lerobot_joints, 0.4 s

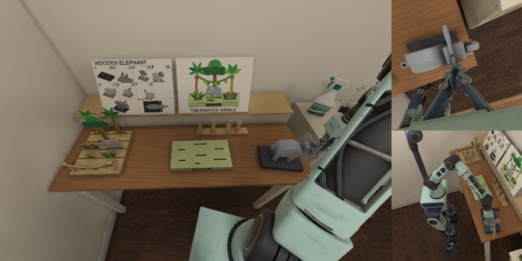R joints 22 35 -16 98 12 49 -52, 458 -283 184, 0 0 -100, 15 -99 0, 6. Torso joints 416. Base. Camera -6 153 746, 61 15 -78, 24 -97 0
{"j1.pos": 21.7, "j2.pos": 34.7, "j3.pos": -16.0, "j4.pos": 98.0, "j5.pos": 12.3, "j6.pos": 49.0, "j7.pos": -51.6, "grip.pos": 4, "t1.pos": 416.0, "forward.pos": 0.0, "left.pos": 0.0, "turn_left.pos": 0.0}

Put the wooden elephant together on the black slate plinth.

{"j1.pos": 21.9, "j2.pos": 35.3, "j3.pos": -15.7, "j4.pos": 98.2, "j5.pos": 12.5, "j6.pos": 48.0, "j7.pos": -51.8, "grip.pos": 0, "t1.pos": 416.0, "forward.pos": 0.0, "left.pos": 0.0, "turn_left.pos": 0.0}
